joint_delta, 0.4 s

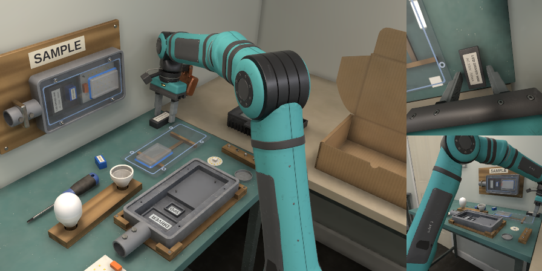R joints 6 21 88 8 76 60, 831 -51 23, -7 15 -99, 93 37 -1, 50. Camera -263 468 751, 71 -43 -55, -49 -87 5

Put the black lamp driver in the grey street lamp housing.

R468478530417441556500
